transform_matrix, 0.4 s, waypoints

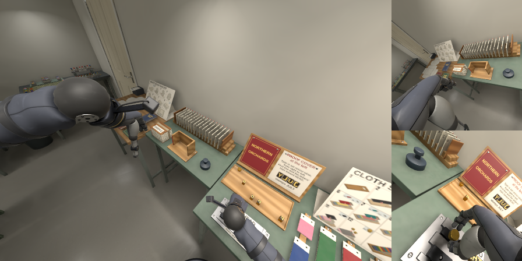R 362 -205 911, 0 0 -100, 78 -62 0, 28, tips 15 25 125, 24 68 125, 7 69 126, -10 41 64, -22 40 58. L 458 144 1320, 0 0 -100, -100 0 0, 96, tips 15 12 123, 21 -106 124, 4 -106 125, -13 -107 122, -28 -104 102. Base. Camera 135 -8 1618, 76 -7 -65, -10 -100 0
right matrix: 0.624 0.782 0.002 0.362 0.782 -0.624 -0.004 -0.205 -0.002 0.004 -1.000 0.911; gripper: 0.028; thumb: 0.015 0.025 0.125; index: 0.024 0.068 0.125; middle: 0.007 0.069 0.126; ring: -0.010 0.041 0.064; little: -0.022 0.040 0.058
left matrix: 0.000 -1.000 -0.001 0.458 -1.000 0.000 0.000 0.144 0.000 0.001 -1.000 1.320; gripper: 0.096; thumb: 0.015 0.012 0.123; index: 0.021 -0.106 0.124; middle: 0.004 -0.106 0.125; ring: -0.013 -0.107 0.122; little: -0.028 -0.104 0.102
base: 0.000 0.000 0.000

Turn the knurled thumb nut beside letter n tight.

right matrix: 0.244 0.970 0.003 0.362 0.970 -0.244 -0.004 -0.205 -0.003 0.004 -1.000 0.914; index: 0.023 0.067 0.126; middle: 0.007 0.068 0.126; ring: -0.010 0.040 0.066; little: -0.021 0.039 0.060
left matrix: 0.000 -1.000 0.000 0.458 -1.000 0.000 0.000 0.144 0.000 0.000 -1.000 1.320
